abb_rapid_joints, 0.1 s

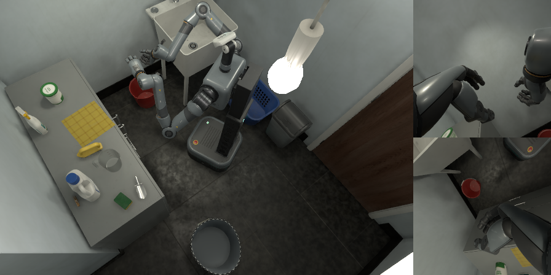R joints 118 37 -107 109 68 -62 -73, 624 47 236, 98 0 -20, -20 1 -98, 23, tips 17 27 123, 25 66 125, 6 66 125, -14 67 121. L joints 21 40 15 137 59 -76 15, 539 218 359, 49 -36 -79, -72 35 -60, 63, tips 17 -7 124, 27 -86 124, 6 -86 125, -16 -87 121. Torso joints 656. Base. Camera -249 979 1711, 13 -38 -92, -88 -47 7
T_ROB_R: MoveAbsJ [117.9,36.8,-107.1,109.3,67.8,-61.8,-72.9], vmax, fine, tool0;
T_ROB_R: g_MoveTo 22.9;
T_ROB_R: Set_thumb [16.7,26.9,123.5];
T_ROB_R: Set_index [25.3,66.5,124.7];
T_ROB_R: Set_middle [5.6,66.0,124.8];
T_ROB_R: Set_ring [-14.4,66.9,120.7];
T_ROB_L: MoveAbsJ [21.3,39.8,15.1,137.4,58.9,-76.0,14.7], vmax, fine, tool0;
T_ROB_L: g_MoveTo 63.2;
T_ROB_L: Set_thumb [17.0,-6.7,123.7];
T_ROB_L: Set_index [27.2,-86.4,124.5];
T_ROB_L: Set_middle [5.6,-86.4,124.7];
T_ROB_L: Set_ring [-16.2,-86.7,120.8];
Set_torso [656.3];
Set_base [0.0,0.0,0.0];

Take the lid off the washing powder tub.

T_ROB_R: MoveAbsJ [118.0,37.2,-107.2,109.9,67.6,-61.9,-72.7], vmax, fine, tool0;
T_ROB_L: MoveAbsJ [21.3,39.8,15.0,137.7,58.7,-76.0,15.0], vmax, fine, tool0;
Set_base [20.0,0.2,1.2];
